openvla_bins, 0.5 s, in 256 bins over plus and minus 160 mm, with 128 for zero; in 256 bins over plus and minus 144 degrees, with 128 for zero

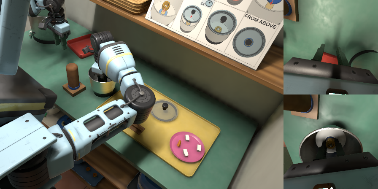R -170 -55 1032, -10 70 71, 30 -66 69, 27. L -380 -233 1098, -12 70 71, -77 -52 38, 40. Base. Camera 1505, 12 -70 -71

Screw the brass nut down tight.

128 127 127 126 142 142 91 128 128 128 128 128 128 92 128 128 128
